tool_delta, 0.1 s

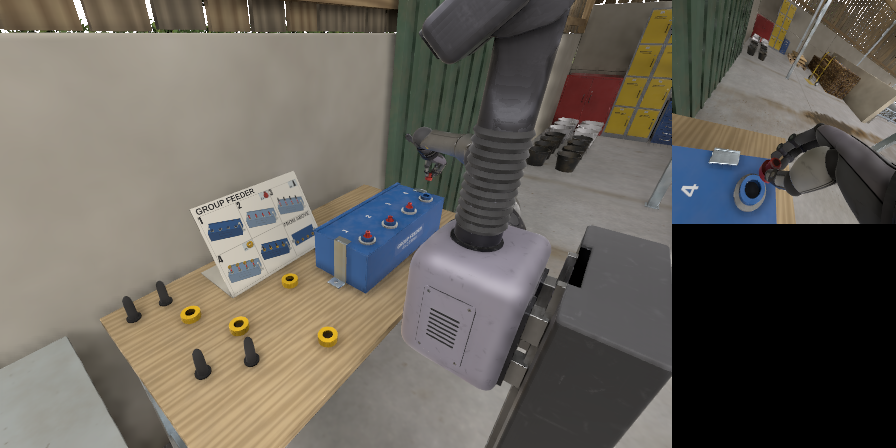R 354 455 1157, -10 95 31, 95 0 32, 9, tips 13 27 105, 20 50 106, 5 48 105, -8 35 49. Base. Camera 713, 0 50 86, 100 0 0

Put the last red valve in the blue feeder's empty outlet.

R489502532501500500491t501506499i499496498m500499500r500500500 B500500500
